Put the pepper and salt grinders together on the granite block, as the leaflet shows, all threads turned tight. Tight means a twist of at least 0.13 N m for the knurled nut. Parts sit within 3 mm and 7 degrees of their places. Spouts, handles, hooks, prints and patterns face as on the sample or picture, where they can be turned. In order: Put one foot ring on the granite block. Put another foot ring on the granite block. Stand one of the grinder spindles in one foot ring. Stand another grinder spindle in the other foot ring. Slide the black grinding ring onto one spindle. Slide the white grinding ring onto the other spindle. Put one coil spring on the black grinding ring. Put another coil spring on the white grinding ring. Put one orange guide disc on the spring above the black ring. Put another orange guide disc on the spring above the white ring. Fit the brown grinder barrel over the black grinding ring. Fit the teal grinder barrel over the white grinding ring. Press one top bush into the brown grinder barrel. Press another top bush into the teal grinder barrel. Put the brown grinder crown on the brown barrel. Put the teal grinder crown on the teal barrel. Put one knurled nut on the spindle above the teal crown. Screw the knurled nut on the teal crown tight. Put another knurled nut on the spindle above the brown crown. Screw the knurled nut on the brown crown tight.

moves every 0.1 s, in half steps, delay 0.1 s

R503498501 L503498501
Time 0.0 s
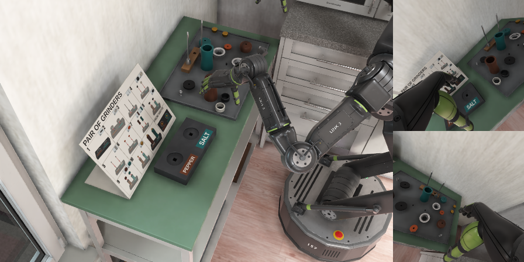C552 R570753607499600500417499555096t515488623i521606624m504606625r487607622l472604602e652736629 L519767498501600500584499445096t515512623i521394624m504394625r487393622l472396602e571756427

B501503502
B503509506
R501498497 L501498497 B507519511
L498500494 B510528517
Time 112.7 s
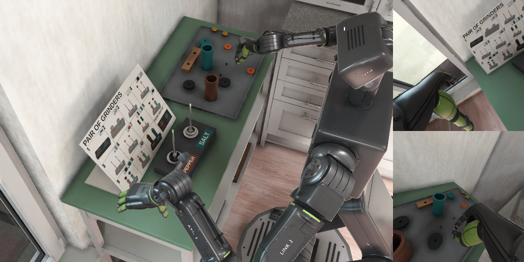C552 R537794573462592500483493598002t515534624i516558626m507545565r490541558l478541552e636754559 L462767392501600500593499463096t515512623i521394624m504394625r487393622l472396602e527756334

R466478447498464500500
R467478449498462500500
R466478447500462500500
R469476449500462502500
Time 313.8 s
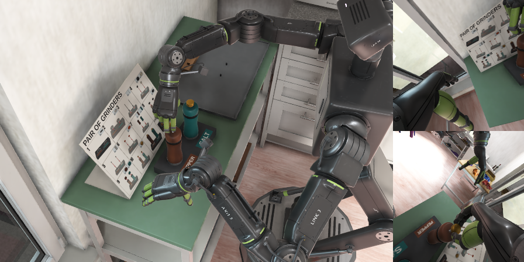C552 R476768469498600500486500401019t514530624i523563625m506565625r490543556l478542551e540723535 L478767400501600500597499476096t515512623i521394624m504394625r487393622l472396602e551756351

hold
hold
hold
R504504504
R506510504
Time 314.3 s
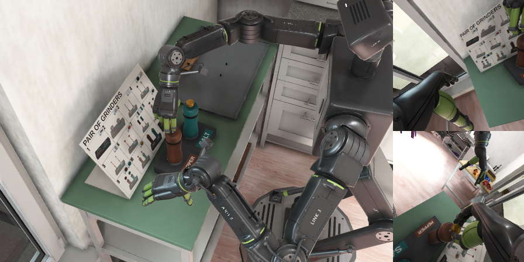C552 R476769469498600501486500401019t514530624i523563625m506565625r490543556l478542551e540723534 L478767400501600500597499476096t515512623i521394624m504394625r487393622l472396602e551756351

R506514504
R504512502
R502506502
hold
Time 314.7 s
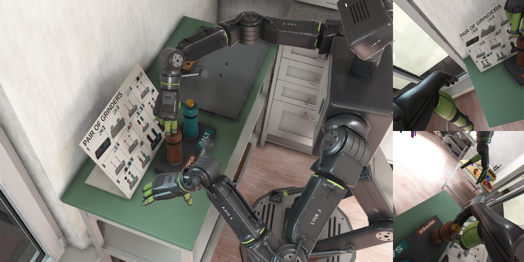C552 R477772469498600500486500401019t514530624i523563625m506564624r490543556l478542551e541725535 L478767400501600500597499476096t515512623i521394624m504394625r487393622l472396602e551756351

hold
R502502502500524500500
R500502502500550500500e509478538 Le498502502
R502502504500566502500e514456542
R502502504500572502500
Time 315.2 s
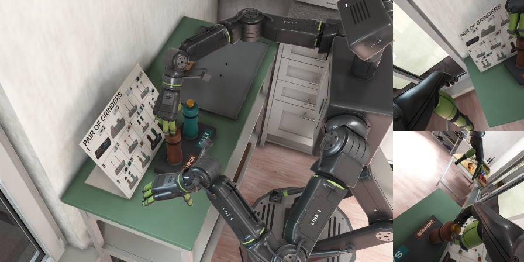C552 R476772469498600501469500405019t514530624i523563625m506564624r490543556l478542551e542723539 L478767400501600500597499476096t515512623i521394624m504394625r487393622l472396602e551756351

R504502502498572500500e508436508
R504502500498572500500
R504502500500572500500e503450480
R504502500500574500500e495490478
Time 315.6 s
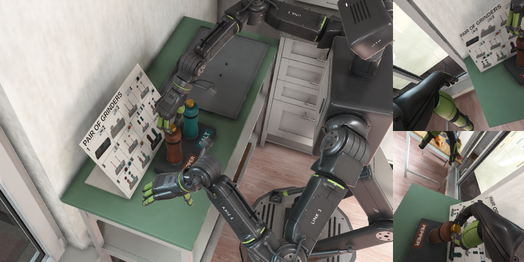C552 R476771469498600501425499434019t514530624i523563625m506565624r490543556l478542551e544709542 L478767400501600500597499476096t515512623i521394624m504394625r487393622l472396602e551756351

R502502502500582500500e489514472
R502500502500590502500
R502500500500596502500
R502500498500596502500e481526425
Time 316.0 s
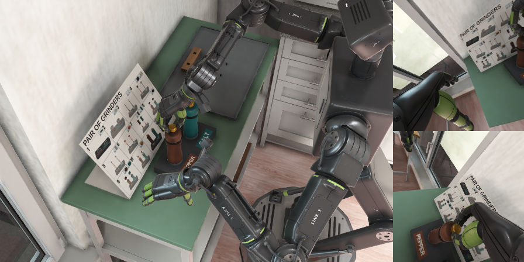C552 R477771469499600501401499489019t514530624i523563625m506565624r490543556l478542551e542708536 L478767400501600500597499476096t515512623i521394624m504394625r487393622l472396602e550756351

R504500498500594502500e481564429
R504500500500584502500e485574428
R504500502500562500500
R504500502500540500500
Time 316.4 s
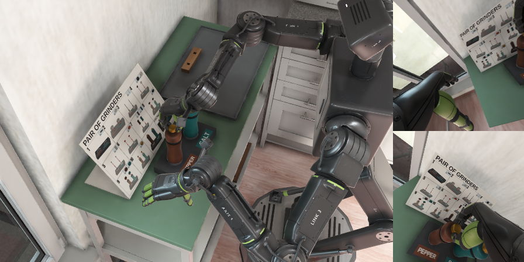C552 R477772468498600501416498554019t514530624i523563625m506565624r490543556l478542551e539718521 L478767400501600500597499476096t515512623i521394624m504394625r487393622l472396602e550756351

R504500502500520500500
hold
hold
R504500502500498500500t501511497i499494498m500496499
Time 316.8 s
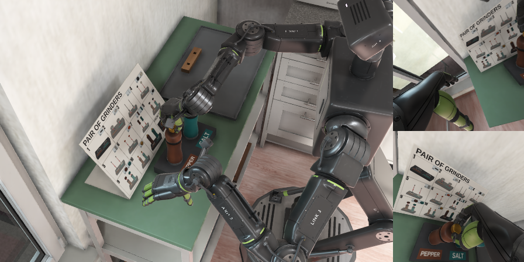C552 R477772468499600501427499569019t514530624i523563625m506565624r490543556l478542551e538720515 L478767400501600500597499476096t515512623i521394624m504394625r487393622l472396602e550756351

R504500504500492500500t500505499i500498500m500498500
R504500504500470500500t500499500i500501500m500501500
R502498504500448500500t500497500i500503500m500503500
R502496504500424498500t500495500i500504500m500505500
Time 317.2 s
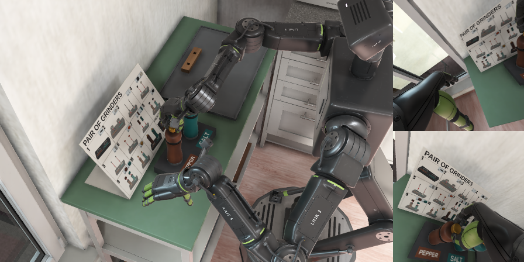C552 R477772468499600501418498557022t514528624i523565625m506566625r490543556l478542551e539719519 L478767400501600500597499476096t515512623i521394624m504394625r487393622l472396602e550756351

R502496504500408498500
R504496504500400500500i500503500m500502500r500499502l500499502
R504496502500400500500t501498500i500503500r500497504l501498503e517510569
R502496500500406500500r500498506l501498506
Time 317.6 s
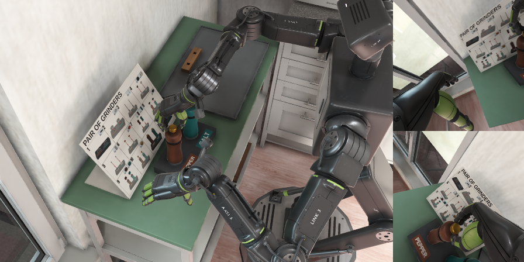C552 R477772469499600502400499491030t514524624i523569625m506570625r490542557l478541552e541721536 L478767400501600500597499476096t515512623i521394624m504394625r487393622l472396602e550756351

R502496502498412500500r500500504l500500504e511506536 Le502498498
R502500502498418500500m500501500r500500503l500500503
R500496502498422500500r500500502l500500502
R502496502500422500500r500500502
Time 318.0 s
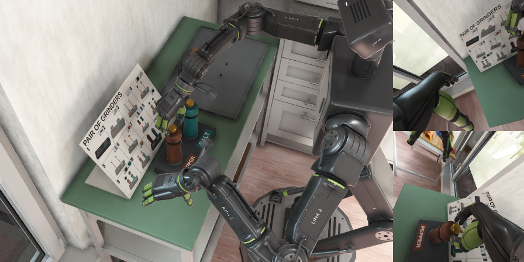C552 R477771469498600502426500433032t515523624i523571625m506570625r490541563l478540557e543723544 L478767400501600500597499476096t515512623i521394624m504394625r487393622l472396602e551756350

R502498502500420500500r500500502
R502500502500420500500r500500502l501500501
R504502500498432500500
R504502500498448502500l501499501
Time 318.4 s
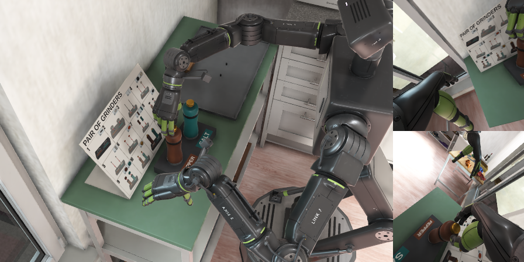C552 R476772469498600501475500403032t515523624i523571625m506571625r490541565l478540559e542729538 L478767400501600500597499476096t515512623i521394624m504394625r487393622l472396602e551755350

R504500502500470502500
hold
hold
hold
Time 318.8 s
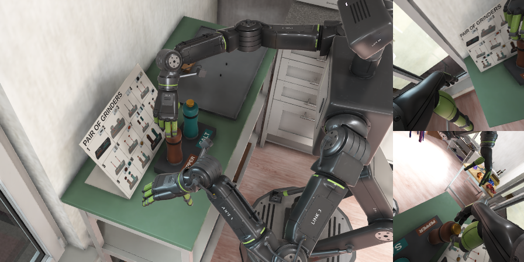C552 R477772469498600500494500400032t515523624i523571625m506571625r490541566l479539560e540730531 L478767400501600500597499476096t515512623i521394624m504394625r487393622l472396602e551755350

R502498504502502500500t500502500i501497500m500498500
R502498504502504500500t500504500i501495500m500496500
R502496502500506500500i500495500
R502496502500510500500t500503500i500495500m500496500
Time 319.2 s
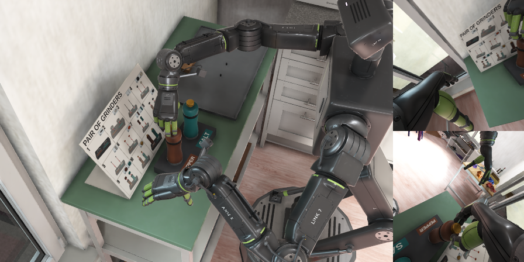C552 R476772469498600501492501400027t515526624i524567625m506568625r490541566l479539560e540730532 L478767400501600500597499476096t515512623i521394624m504394625r487393622l472396602e551755350

R502498502500528500500t500503501m500496501
R504498502500546500500i500499500e510492542
R504498504500562502500t501502499i499498499m500500499
R504498504500574502500t501506498i499496499m500499499r500500498l500501498
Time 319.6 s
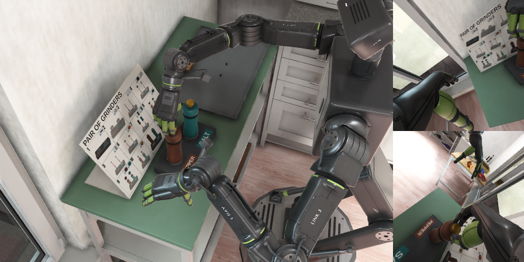C552 R476772469498600501466501406022t514528625i524565626m506565626r490541566l479539560e541729537 L478767400501600500597499476096t515512623i521394624m504394625r487393622l472396602e551756350

R504498502498578500500t502508498i499495499m500498499r500500497l501500497
R504498500498578500500t502510497i499494498m500496498r500500497l501500497e502478510
R504498498500580500500t502511497i499493498m500495498r500500497l501500497e498504492 Le496506504
R502496498500586502500r500500497
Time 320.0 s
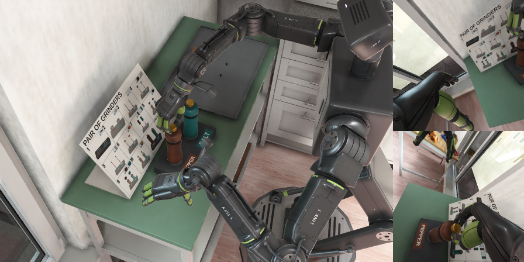C552 R477772469498600502420500440020t515529624i524564625m506564624r490540563l479539557e543724544 L478767400501600500597499476096t515512623i521394624m504394625r487393622l472396602e551756350

R502496500498590502500t502512497i499491498m500495499r500500497l500500498
R502496500498592502500r500500497l500500498
R502496500500594500500l500500498
R502496500500592500500r500501497l500501498
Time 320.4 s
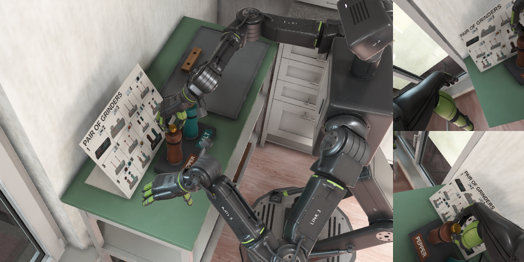C552 R477772469499600501400499503019t515529624i524563626m506564625r490540559l479539554e541724537 L478767400501600500597499476096t515512623i521394624m504394625r487393622l472396602e550757351

R502496500500590500500
R504496500500588500500e493490406
R504496500500578500500t502511497i498493498m500496498r500501499l500501499
R504496502500558500500t502510497
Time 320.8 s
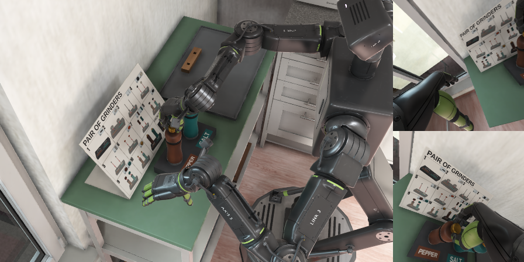C552 R477772468500600501423499564019t515529624i524563626m506564625r490541557l478540552e538723520 L478767400501600500597499476096t515512623i521394624m504394625r487393622l472396602e550757351

R504498502500536500500t502508498i499494498m500497499r500501499l500501499
R504498502500516500500t502507498i499495498m500498499r499502499
R504498502500504500500t502508498
Rt502509498i499494499
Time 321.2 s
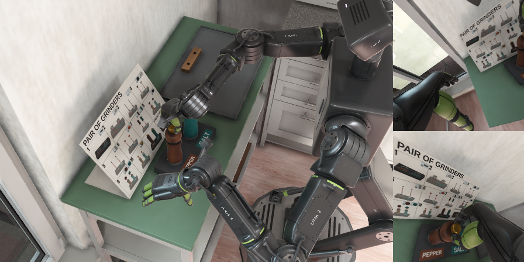C552 R477772469500600501440499580020t515529624i524563625m506564625r490543556l478542551e539723510 L478767400501600500597499476096t515512623i521394624m504394625r487393622l472396602e550756351

hold
Rt501505499i499496499m500498499
R504496502500496500500t500501500i500499499m500499500
R502496502500486500500t500498500i500502499m500502500
R502494504500466500500t500496500i500504500m500504500
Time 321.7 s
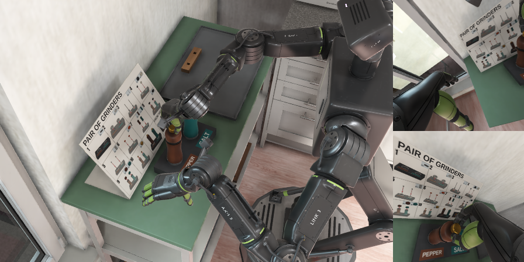C552 R477772468500600501439499579021t515528624i524564626m506564625r489543556l478542551e539723510 L478767400501600500597499476096t515512623i521394624m504394625r487393622l472396602e550756351

R502494504500444500500t500496500i500504500m500505500e500490560
R502494504500424500500i500504500r500499502l500499501
R502496504500410500500m500502500r500498503l500499504
R504498504500406498500t500499500i499502500m500501500r500498507l501497504e513500584
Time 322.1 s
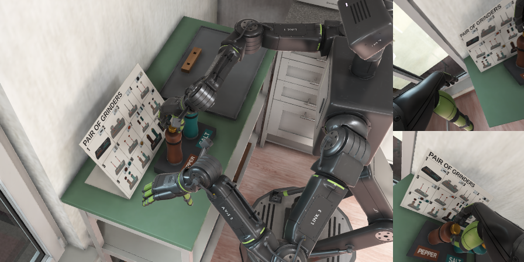C552 R477771469499600502413499549030t515524624i524569625m507569625r490543556l478541551e539722523 L478767400501600500597499476096t515512623i521394624m504394625r487393622l472396602e551756351

R504498502498404498500r500500504l501499505
R502498502498404500500r500500503
R502496502498408500500r500500502l500501503
R502498502500414498500r500500502l500500502e509504530
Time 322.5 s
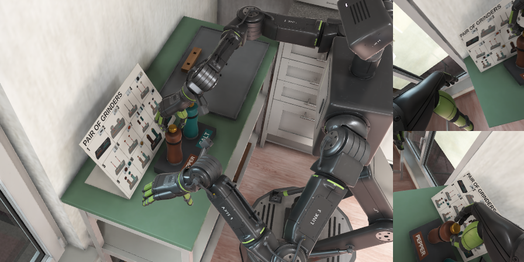C552 R477771469499600502402499479032t515523624i523570625m507570625r490542562l478540557e542723540 L478767400501600500597499476096t515512623i521394624m504394625r487393622l472396602e551756351

R500498502500418500500r500500502
R500496502498420500500
R502498504498420500500l501500501
R502500502500418500500r500499501
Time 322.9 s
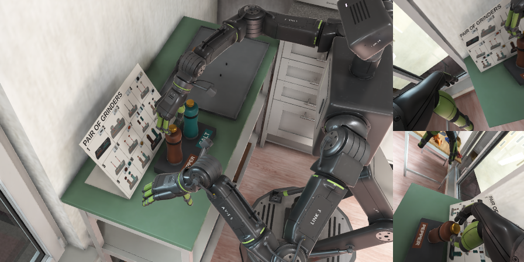C552 R476771469498600502434500425032t515523624i523571625m507570625r490541565l478539559e543726544 L478767400501600500597499476096t515512623i521394624m504394625r487393622l472396602e551756351

R502502502500416500500e482512439
R504502500500424500500r500499501
R504500500500442500500
R504500500500466500500e490488452
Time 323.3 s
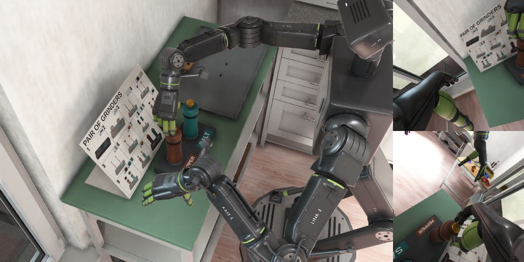C552 R476772469498600501487500401032t515523624i523571625m507570625r490540566l479539560e540730533 L478767400501600500597499476096t515512623i521394624m504394625r487393622l472396602e551756351

R504498502500486502500
hold
R504496504500500500500
hold
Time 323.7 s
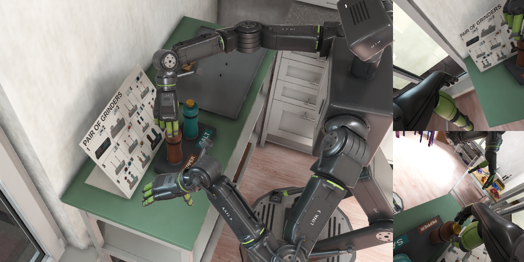C552 R477772469498600500503500400032t515523624i523571625m507570625r490540566l479540560e539728528 L478767400501600500597499476096t515512623i521394624m504394625r487393622l472396602e550757351

hold
R502498500500502500500t500504500i500495500m500495500
R502500500500504500500
R504500502500506500500t500504500i500495500m500495500
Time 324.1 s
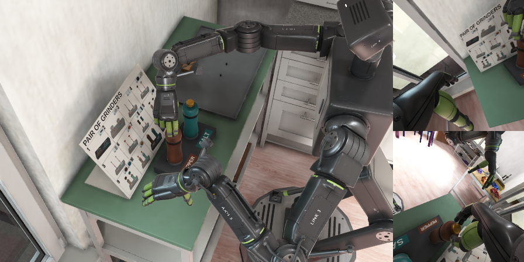C552 R476772469499600500502500400030t515524624i523569625m507569625r490540566l479540560e539728528 L478767400501600500597499476096t515512623i521394624m504394625r487393622l472396602e550757351

R504498502500510502500t500503500i500496500m500497500
R504496502500528502500t500499500i501500500m499500500e505494534
R502498504500548500500t501505499i500498499m500498499r500500499l500500499
R502498504500564500500t502511497i499496498m500496498r500500497l500500497
